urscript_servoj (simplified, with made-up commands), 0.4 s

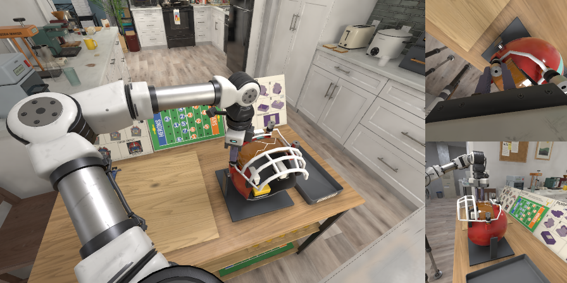R joints -22 111 84 116 69 86 -142, 570 -266 279, 0 0 -100, 74 -67 0, 22. Torso joints 683. Base. Head -25 43. Camera 245 -35 700, 66 -31 -68, -43 -90 0
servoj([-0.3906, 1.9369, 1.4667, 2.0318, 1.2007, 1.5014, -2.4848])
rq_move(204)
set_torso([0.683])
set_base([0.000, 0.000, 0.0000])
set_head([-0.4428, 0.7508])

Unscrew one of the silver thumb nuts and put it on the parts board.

servoj([-0.3927, 1.9716, 1.4847, 2.0309, 1.1781, 1.4715, -2.6975])
rq_move(169)
set_base([0.000, 0.000, -0.0002])
set_head([-0.4456, 0.7504])
